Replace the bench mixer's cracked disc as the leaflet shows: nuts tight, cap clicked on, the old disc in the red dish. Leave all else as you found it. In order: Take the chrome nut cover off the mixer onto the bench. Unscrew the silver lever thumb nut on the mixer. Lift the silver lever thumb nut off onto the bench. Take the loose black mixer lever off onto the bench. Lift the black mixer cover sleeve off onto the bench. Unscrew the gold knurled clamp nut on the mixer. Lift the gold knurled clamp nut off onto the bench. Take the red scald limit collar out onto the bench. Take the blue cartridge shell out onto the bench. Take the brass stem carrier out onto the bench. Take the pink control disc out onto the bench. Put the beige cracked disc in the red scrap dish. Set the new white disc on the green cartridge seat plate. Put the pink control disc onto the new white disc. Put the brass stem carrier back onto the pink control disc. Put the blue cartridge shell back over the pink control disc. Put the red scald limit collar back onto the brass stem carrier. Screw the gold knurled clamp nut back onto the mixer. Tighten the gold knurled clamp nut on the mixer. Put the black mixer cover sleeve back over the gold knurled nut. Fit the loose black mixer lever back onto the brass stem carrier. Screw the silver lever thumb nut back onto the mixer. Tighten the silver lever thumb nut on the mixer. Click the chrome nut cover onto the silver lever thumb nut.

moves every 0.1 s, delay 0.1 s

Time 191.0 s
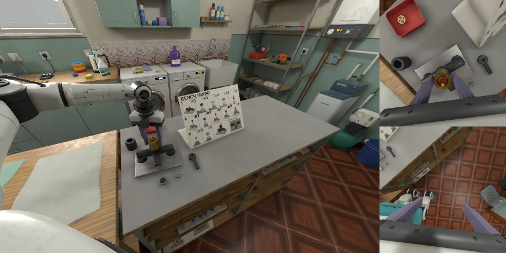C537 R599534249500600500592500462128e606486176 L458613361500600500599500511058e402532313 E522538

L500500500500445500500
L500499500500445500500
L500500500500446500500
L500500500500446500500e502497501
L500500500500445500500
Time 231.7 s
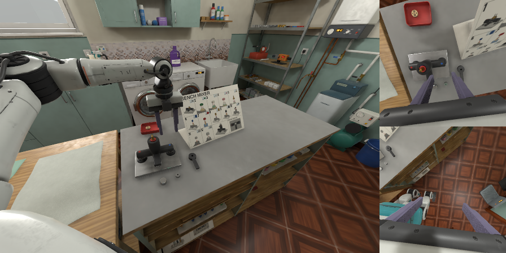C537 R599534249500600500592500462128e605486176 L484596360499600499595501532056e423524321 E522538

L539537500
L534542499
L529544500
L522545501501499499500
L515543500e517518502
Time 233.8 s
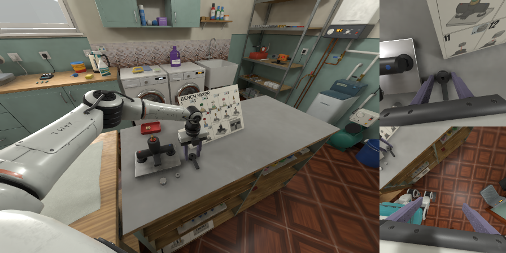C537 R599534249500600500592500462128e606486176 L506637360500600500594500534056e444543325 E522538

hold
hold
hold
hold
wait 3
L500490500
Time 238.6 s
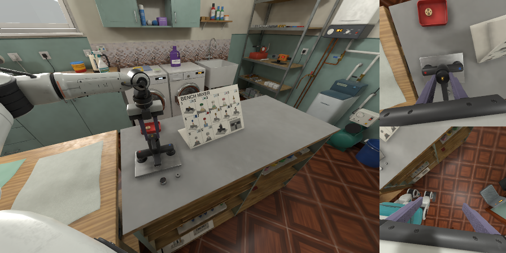C537 R599534249500600500592500462128e605486176 L458602361500600500595500533044e402528312 E522538

hold
hold
L500494500500498500500
L500485500500496500500
L502477499500483500478
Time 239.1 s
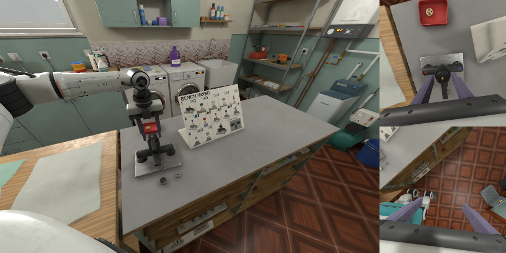C537 R599533248500600500592500462128e605486176 L458599361500600500594500535056e401527312 E522538

L504475496500462500500e503486499
L509477491500449501500
L516481486500445500500
L521489481500444500500
L524496478500444500500
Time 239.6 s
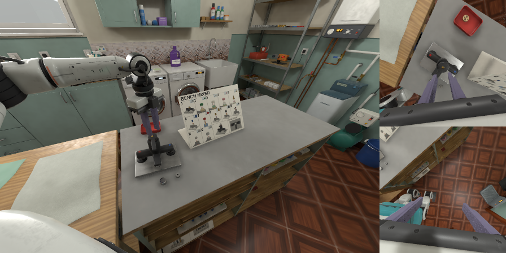C537 R599533249500600500592500462128e605486176 L465589355500600500530500595034e403521311 E522538

L525502477500444500500e509491503
L525507477500444499500e510491503
L525511477500444499500e511493504
L524514478499444500500e513496506
L522518480500444500500e513497506
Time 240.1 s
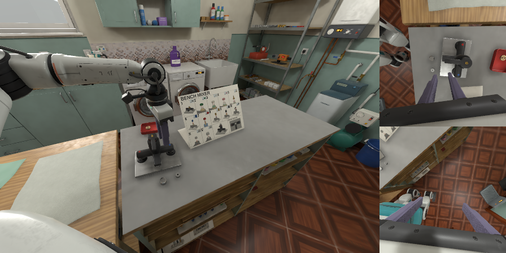C537 R599533249500600500592500462128e605486176 L479593342500600500431500572034e410517314 E522538

L520522481500444500500e514498506
L518524484500445499500e514499506
L515528486500445499500e515502507
L511533490500449500500e513504507
L507538494500457500500
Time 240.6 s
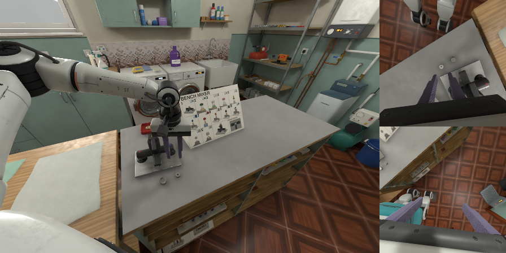C537 R599533249500600500592500462128e605486176 L488608334500600500402500478034e418517318 E522538

L503543497500471499500
L500546499500487499500
L499541500
L500530500
L500517500
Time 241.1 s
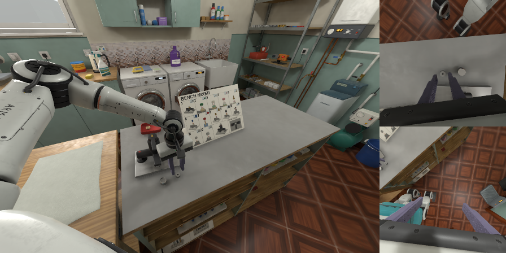C537 R599533248500600500592500462128e605486176 L488630333500600499412500453034e423527321 E522538

L500507500
hold
hold
hold
L500505501
L500511501
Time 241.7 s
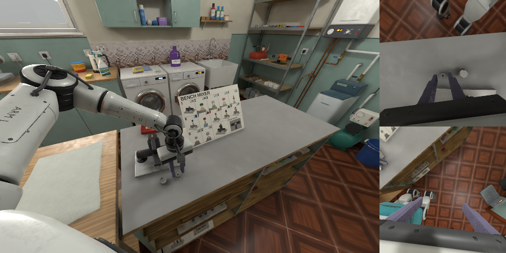C537 R599533249500600500592500462128e605486176 L488632333500600500411500454034e424528322 E522538

L500513501
L500511500
L500506500
hold
hold
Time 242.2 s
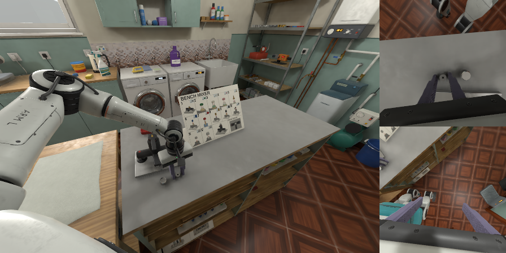C537 R599533249500600500592500462128e605486176 L488637333500600500411500454034e425531323 E522538

L500500500500500500466
hold
hold
hold
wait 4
L500490500
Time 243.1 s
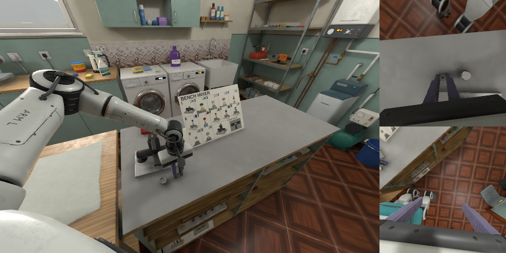C537 R599533249500600500592500462128e605486176 L488637333500600500411500454019e425531323 E522538

L500478500
L500466500500499500500
L499457501500497500500
L496452504500491500500
L491451508500485501500
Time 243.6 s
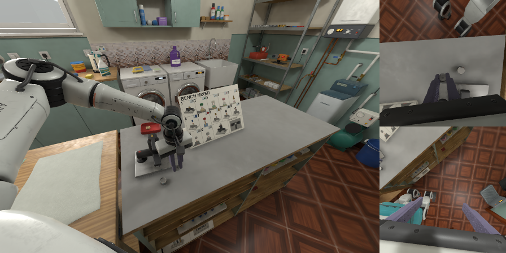C537 R599533249500600500592500462128e605486176 L487617334501600501415501448019e419522319 E522538

L485453513499480501500
L479458519499477500500
L474463523500474500500
L470468527500473501500
L468475530500473501500e487493490
